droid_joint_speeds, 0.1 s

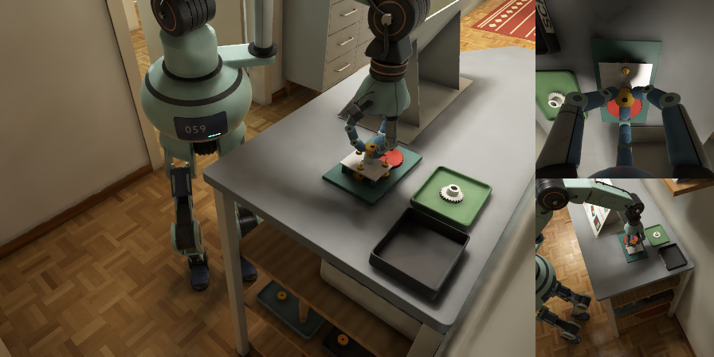R joints -37 29 90 -8 52 -144, 412 325 76, 0 1 -100, -99 -10 0, 22, tips 0 -19 146, 16 10 146, -16 9 146. Torso joints 191. Base. Camera 958 10 510, -74 14 -65, 20 98 -1

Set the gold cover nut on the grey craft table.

[0.01, 0.01, -0.03, 0.03, 0.04, -1.11, 0.95, 0.000, 0.000, 0.000, 0.000, 0.000, 0.000, 0.000, 0.000, 0.000, 0.000, 0.000, 0.000, 0.00]
